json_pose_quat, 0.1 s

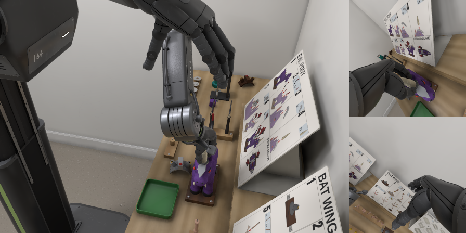R 490 -243 602, 0 0 -100, 100 0 0, 81, tips 13 -10 103, 18 89 104, 3 90 105, -11 90 102, -24 88 86. L 506 -20 226, 0 0 -100, -38 -92 0, 21, tips 13 -22 104, 20 -56 105, 5 -56 105, -8 -34 55, -18 -32 49. Base. Camera 555 -587 796, -17 77 -62, 97 23 2
{"right": {"position": [0.490, -0.243, 0.602], "rotation": [0.001, -0.707, -0.707, 0.001], "gripper": 0.081, "thumb": [0.013, -0.010, 0.103], "index": [0.018, 0.089, 0.104], "middle": [0.003, 0.090, 0.105], "ring": [-0.011, 0.090, 0.102], "little": [-0.024, 0.088, 0.086]}, "left": {"position": [0.506, -0.020, 0.226], "rotation": [0.000, -0.981, 0.195, 0.001], "gripper": 0.021, "thumb": [0.013, -0.022, 0.104], "index": [0.020, -0.056, 0.105], "middle": [0.005, -0.056, 0.105], "ring": [-0.008, -0.034, 0.055], "little": [-0.018, -0.032, 0.049]}, "base": [0.000, 0.000, 0.000]}

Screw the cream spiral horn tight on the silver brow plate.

{"right": {"position": [0.490, -0.243, 0.603]}, "left": {"position": [0.507, -0.021, 0.227], "rotation": [0.000, -0.987, 0.163, -0.001], "middle": [0.006, -0.057, 0.106], "ring": [-0.008, -0.033, 0.055]}}
